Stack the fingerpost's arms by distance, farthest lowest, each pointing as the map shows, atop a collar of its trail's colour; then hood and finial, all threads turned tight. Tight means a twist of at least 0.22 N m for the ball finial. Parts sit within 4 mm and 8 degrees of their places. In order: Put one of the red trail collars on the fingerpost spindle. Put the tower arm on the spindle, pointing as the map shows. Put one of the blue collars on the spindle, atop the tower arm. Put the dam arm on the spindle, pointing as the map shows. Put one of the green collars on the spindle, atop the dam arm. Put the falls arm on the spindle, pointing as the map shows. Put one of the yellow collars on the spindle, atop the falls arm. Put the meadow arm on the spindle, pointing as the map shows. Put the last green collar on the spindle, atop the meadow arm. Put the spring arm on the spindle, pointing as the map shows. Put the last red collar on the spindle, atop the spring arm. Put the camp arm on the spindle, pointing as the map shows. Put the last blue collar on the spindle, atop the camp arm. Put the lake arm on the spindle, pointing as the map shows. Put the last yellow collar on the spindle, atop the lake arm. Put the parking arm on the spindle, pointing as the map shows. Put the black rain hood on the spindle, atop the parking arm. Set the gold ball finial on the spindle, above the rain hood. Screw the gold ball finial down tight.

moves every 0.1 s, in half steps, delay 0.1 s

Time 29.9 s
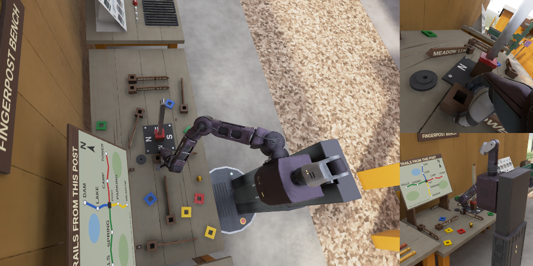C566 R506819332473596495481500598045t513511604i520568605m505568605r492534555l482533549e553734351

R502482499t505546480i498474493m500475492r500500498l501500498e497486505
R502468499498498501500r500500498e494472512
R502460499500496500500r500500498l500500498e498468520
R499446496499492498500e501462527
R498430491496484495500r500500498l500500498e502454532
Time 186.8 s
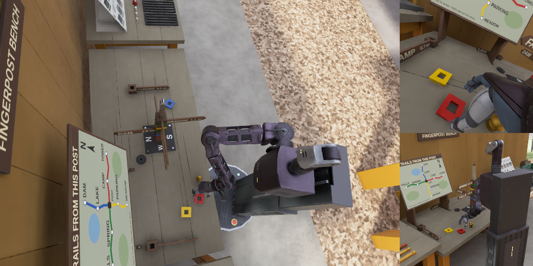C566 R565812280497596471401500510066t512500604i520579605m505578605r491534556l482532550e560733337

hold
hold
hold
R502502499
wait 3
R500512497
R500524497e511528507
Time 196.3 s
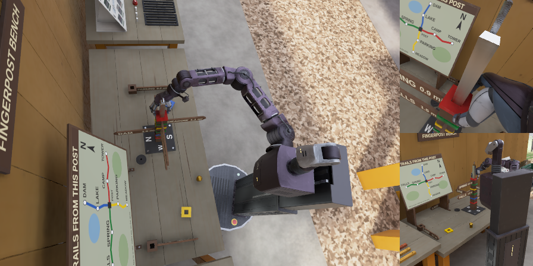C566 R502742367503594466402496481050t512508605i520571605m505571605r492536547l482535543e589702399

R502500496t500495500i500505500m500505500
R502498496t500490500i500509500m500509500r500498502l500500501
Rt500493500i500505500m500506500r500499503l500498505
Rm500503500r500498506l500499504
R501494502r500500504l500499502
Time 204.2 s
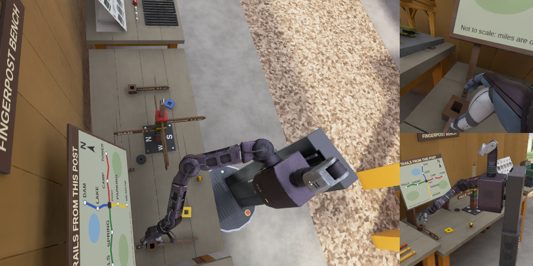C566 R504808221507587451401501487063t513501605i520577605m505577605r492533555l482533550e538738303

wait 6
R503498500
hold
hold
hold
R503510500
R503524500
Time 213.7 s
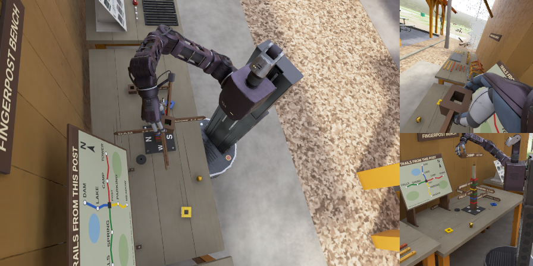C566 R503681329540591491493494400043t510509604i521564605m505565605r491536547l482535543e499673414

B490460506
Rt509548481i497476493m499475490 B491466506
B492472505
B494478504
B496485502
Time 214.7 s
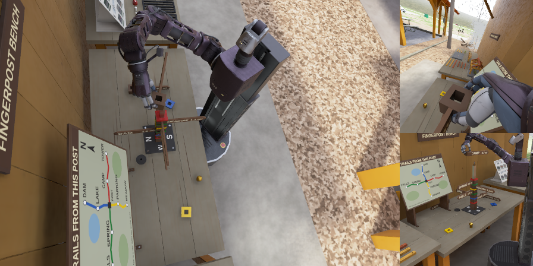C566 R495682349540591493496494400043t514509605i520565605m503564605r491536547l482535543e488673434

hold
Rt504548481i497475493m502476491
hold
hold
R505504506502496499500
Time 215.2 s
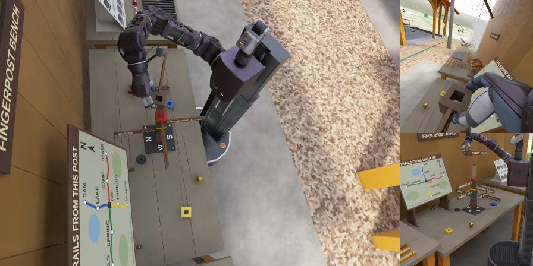C566 R494682349540591493496494400043t513509605i520565605m506565605r491536547l482535543e488673434

R504512515502492496500
R507526528503486495500
R510534538507480492500
R517538543508478491500
R522536539511480491500
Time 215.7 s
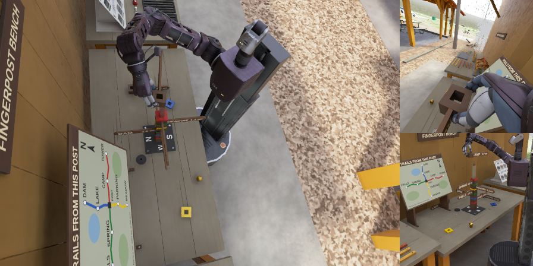C566 R495687355544590499505496400043t513509605i520565605m507565605r491536547l482535543e486677437

R521530532509484492500
R517522525506486495500
R513512516505492496500
R509506508504496499500
R507502505503498500500
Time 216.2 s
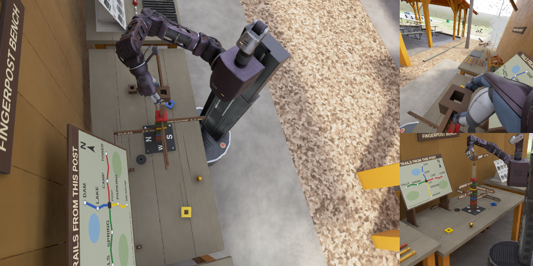C566 R499694363549587511518502402043t513509605i520565605m507565605r491536547l482535543e483683440

hold
hold
hold
R502510496499500496500
R502524493499500493500e497512505
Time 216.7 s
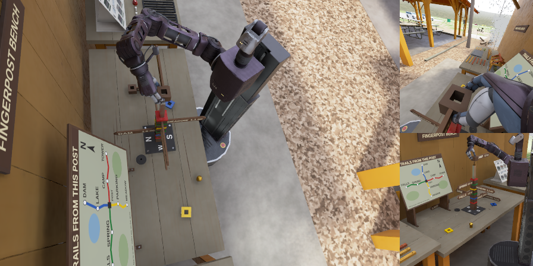C566 R499695363549587512519503402043t513509605i520565605m507565605r491536547l482535543e483683441

R502536496
R502538499
R503532500
R504522499m498475490
R504514499
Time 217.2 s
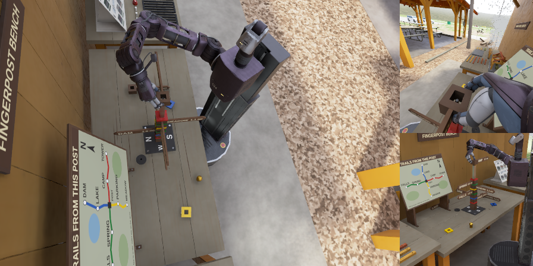C566 R499703363551585512519502402043t512509605i520565605m507565605r491536547l482535543e482687442

R504512499
R503514500
R503518500
R503530500
R503544500
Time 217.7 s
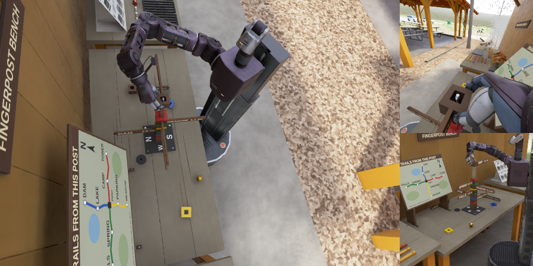C566 R499708363551585512519502402043t513509605i520565605m506565605r491536547l482535543e481689443

R503564500e494526512
R502576499e494530512
R503580500e494532512
R503572500t506548481
R504562499
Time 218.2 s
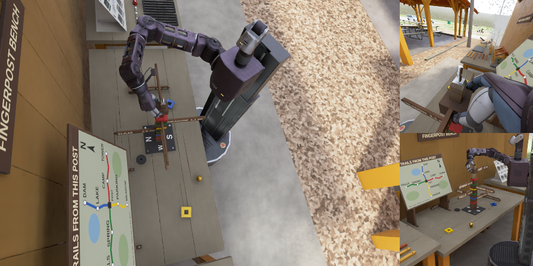C566 R499726363551585512519502402043t513509605i520565605m506565605r491536547l482535543e480696445

R504550499
R503536500
R503526500t505539489i499481495m498480493
R503516500t501514499i500493499m499493499
R504508499t500499500i500501500m500501500
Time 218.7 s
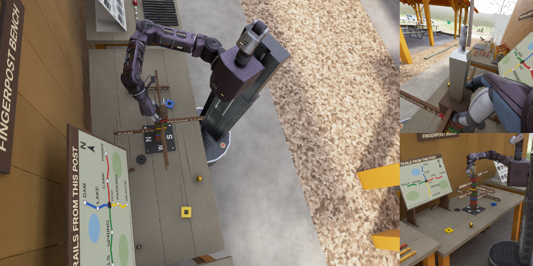C566 R499737363551585512519502402044t513509605i520565605m505565605r491536547l482535543e479702446

Rt500497500i499503500m501503500
R503498500t500496499i499505500m501505500
Rt501488498i500516499m500515499r500500503l500500502
Rt500492499i500512500m500512499r500499503l500499503
Rt500497500i500506500m499506500r500498506l500498505
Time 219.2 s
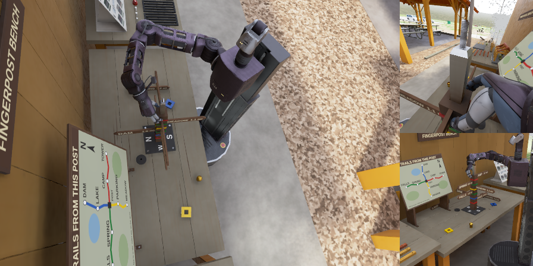C566 R499737363551585512519502402063t513500604i520575605m506575605r492536548l482535544e479703446

Rt500503501r500499503
R499496498t500502501i500499500m499500500l500500503
R492488496r500500502l501500501
R483482495m500501500l501500501
R476476496500502500500l501500501
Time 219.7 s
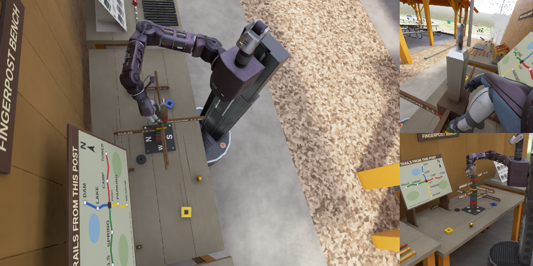C566 R498736362551585512519502402066t513499605i520578605m505579605r492534553l482533549e479702445

R467480501500504503500r500500502l500500501
R459494513498510507500l500500501
R450512528499516511500e503496536
R440526541500522516500r500500501e506498552
R434536549501528520500
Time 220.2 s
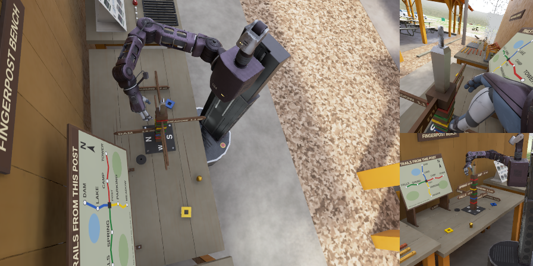C566 R487735365548588507510502401067t513499605i520578605m505579605r492534555l482533550e479701448

R433542554502530522500
R442544555502530522500
R450542556504530520500
R461538550505528516500
R473532543504522512500
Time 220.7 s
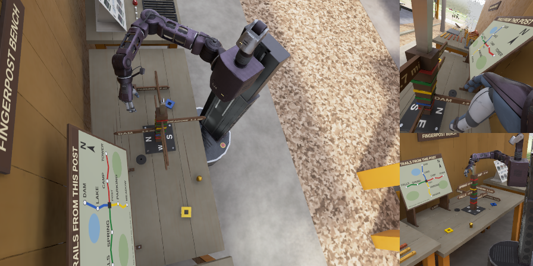C566 R471745378533594498486503401067t513499605i520578605m505579605r492534555l482533550e482704464

R482524532505516509500
R491514520502510506500
R495508509501506504500
R500504503
hold
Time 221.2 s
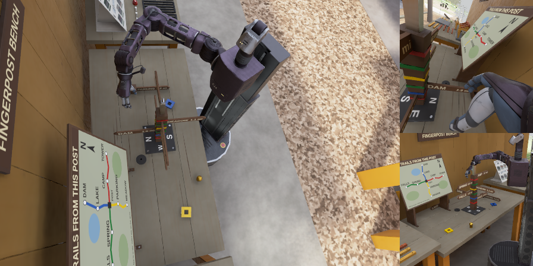C566 R466751385526597496472504404067t513499605i520578605m505579605r492534555l482533550e485705471

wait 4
R502498499
hold
hold
hold
B497498500
B487491501
B474481503
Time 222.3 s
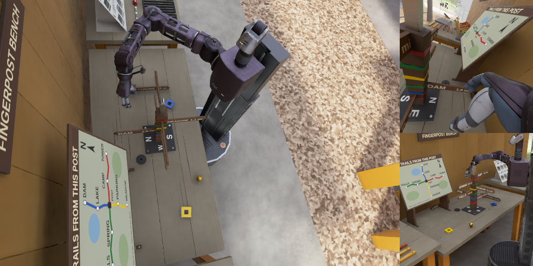C566 R466751386526597497472504404067t513499605i520578605m505579605r492534555l482533550e485705471

B463472504
B458467504
B457467504
B461471504
B470478503
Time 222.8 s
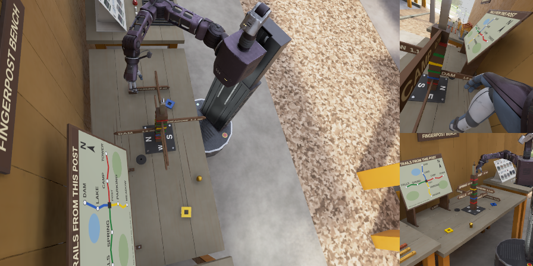C566 R472751410526597497474504404067t513499605i520578605m505579605r492534555l482533550e489705493

B484488502
hold
hold
hold
hold
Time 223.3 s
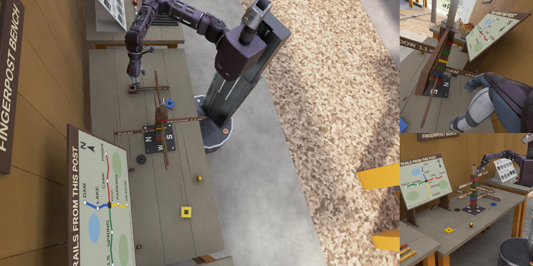C566 R474751415526597497474504403067t513499605i520578605m505579605r492534555l482533550e491705501

R502498506
hold
hold
hold
R504508502501502502500
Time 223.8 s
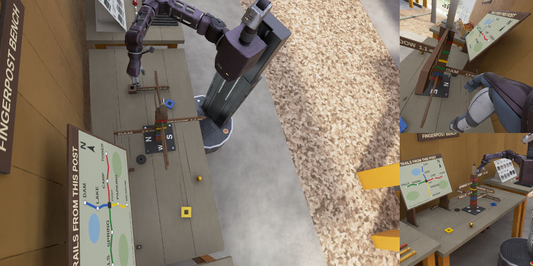C566 R474751415526597497474504403067t513499605i520578605m505579605r492534555l482533550e491705501

R506520508500506503500
R514538514499510506500
R524554520499512508500
R539568525499516508500
R553578527499516506500
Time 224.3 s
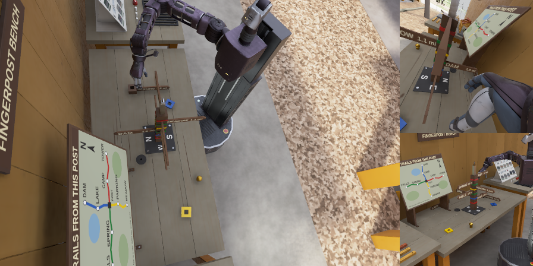C566 R477761419521598495467503406067t513499605i520578605m505579605r492534555l482533550e492708505

R567578528498512501500
R577572525497508500500
R584566522495504497500
R588564519495502494500
R585568516497500493500
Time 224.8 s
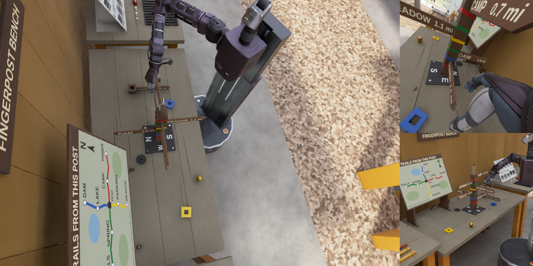C566 R495779425521597491459500409067t513499605i520578605m505579605r492534555l482533550e497714513

R576574511497500493500
R562582504498500494500
R547588498497500497500
R528580493497500497500
R516572492e493540469
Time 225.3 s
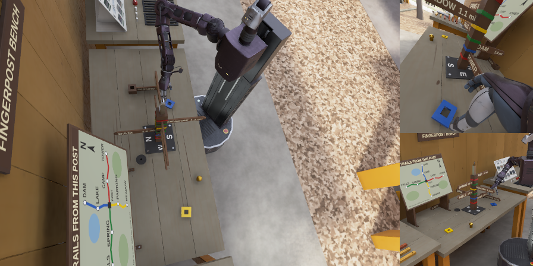C566 R511800427526596488459500409067t513499605i520578605m505579605r492534555l482533550e497724511

R507554492e495530475
R501540492
R499526493
R499514496
R500506497
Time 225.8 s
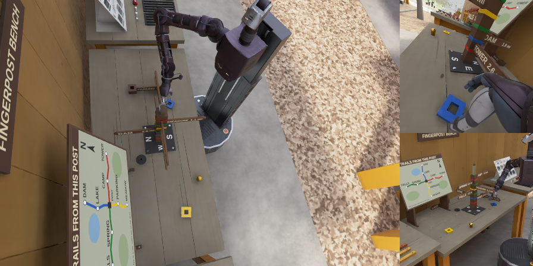C566 R513811425527596488459500409067t513499605i520578605m505579605r492534555l482533550e496732506

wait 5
R500500500
hold
R500500500
hold
hold
R502510499
R503524500
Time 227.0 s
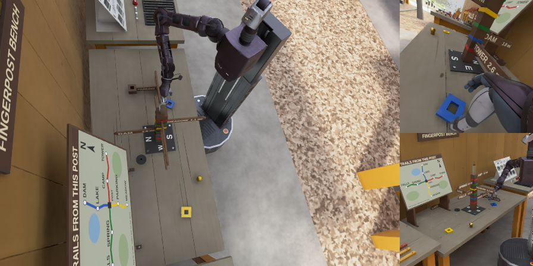C566 R512812425526596488459500409067t513499605i520578605m505579605r492534555l482533550e496732506

R503534500
R502538499t500504500i500495500m500495500
R500536500
R502528499t500504500i500495500m500495500
R502520499t500504500i500495500m500495500
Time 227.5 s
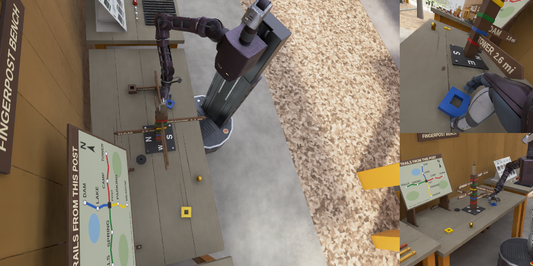C566 R512820425527596488459500409061t513502605i520575605m505575605r492534555l482533550e497738504

R502512499t500504500i500495500m500495500
Rt500504500i500495500m500495500
Rt500504500i500495500m500495500
Rt500499500i501500500m500495500
Ri500501500m500495500
Rt500504500i500498500m500499500
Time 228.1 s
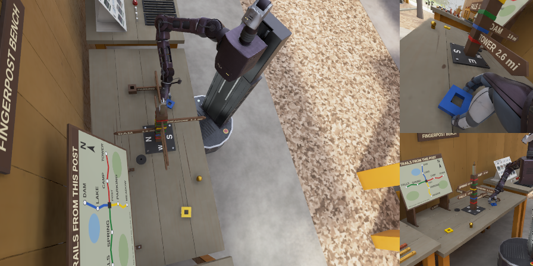C566 R512823425526596487459499409052t513505605i520569605m506570605r492534555l482533550e498740503

Rt501514499i499493499m500495499r500500498l500500499
Rt501523497i499489499m499491498l500500498
Rt501525497i499488499m499489498r500500497l501500498
Ri499487499m499487498l501500498
R500496500t502524496i499486498r500500498l501501498
R501486502r500500498
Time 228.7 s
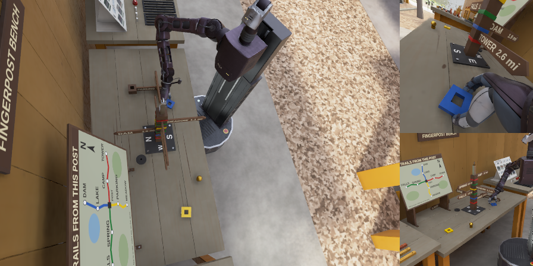C566 R512823425526596487459499409049t512508605i520569605m505569605r492534553l483533548e498740503

R502470499m500488497r500500498l500500498
R502456499
R502448496r500500498l500500498
R505448493502496499500
R509440485502492499500
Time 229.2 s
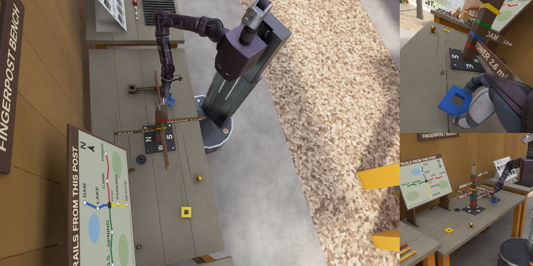C566 R512813425526596488459500409049t513507604i520568605m506568605r492534550l482533545e497735505

R513426474502488499500r500501498l500501498
R515410467503484500500e477444485
R518398462503480500500e475436476
R520396461503480500500e479438474
R521394460503480500500r499501499l500501500e479432468
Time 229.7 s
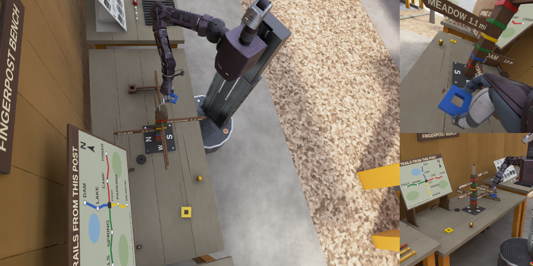C566 R516792418528596493471501404048t513507604i520568605m506568605r492535548l482535543e492722502

R520396458502478499500e483436463
R520396458502478499500
R522394457503478500500
R522394457503480500500
R520394455503480500500e498430453
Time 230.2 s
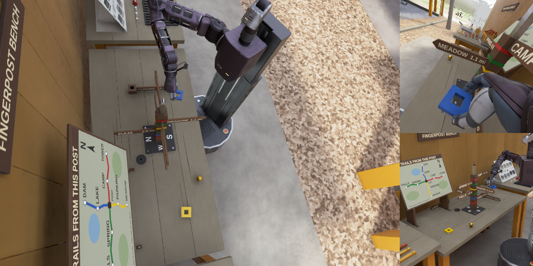C566 R520768409528596500488503401048t513507604i520568605m506568605r491535547l482535543e488706493

R519396456502480499500e502434458
R516394453502480499500
R515396455502482499500
R513396453502482499500
R509398451502484499500
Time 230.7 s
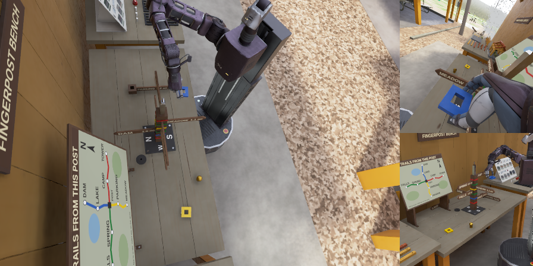C566 R524738397527596507507505400048t513507604i520568605m506568605r491535547l482536543e488690481

R504400448500486500500e511460450
R497402446499488498500e514460447
R490402444499490498500
R481406441499494498500
R472414437496496498500
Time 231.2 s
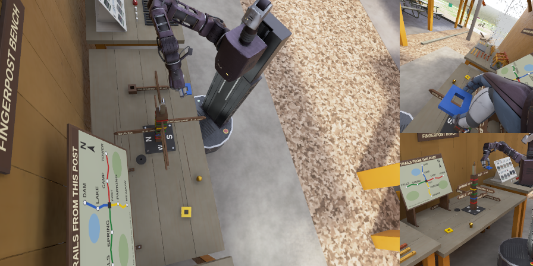C566 R523712384527596510519505402048t513507604i520568605m506568605r491535547l482536543e492680468

R465422438
R459434443496500498500
R451450449494502499500e520488448
R446472459e516496456
R439490467e513506459
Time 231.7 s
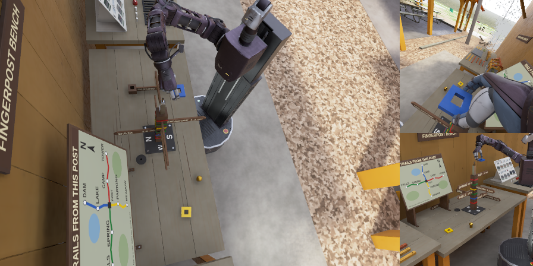C566 R514696370529595508520502402048t513507604i520568605m506568605r491535547l482536543e496676452

R445504473497500500500e508514465
R456510481
R473510489
R485506494
R493502498
